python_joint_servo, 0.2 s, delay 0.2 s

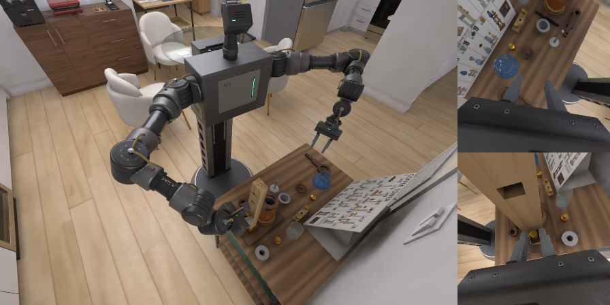R joints 98 46 -115 89 -37 39 -129, 564 -228 190, -5 70 -71, 100 8 0, 24. L joints 98 61 -101 124 -57 5 -95, 462 262 203, 16 -45 -88, -93 -36 1, 45. Torso joints 716. Base. Camera 795 -466 953, -54 34 -77, 52 86 2
right.servo_j([1.710, 0.811, -2.012, 1.549, -0.651, 0.674, -2.250])
right.gripper.move(0.024)
left.servo_j([1.715, 1.073, -1.757, 2.173, -0.991, 0.082, -1.651])
left.gripper.move(0.045)
torso.move(0.716)
base.move(0.000, 0.000, 0.000)

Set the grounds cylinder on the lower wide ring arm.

right.servo_j([1.743, 0.831, -2.021, 1.541, -0.676, 0.711, -2.267])
left.servo_j([1.696, 1.002, -1.753, 2.143, -0.983, 0.046, -1.615])
left.gripper.move(0.078)
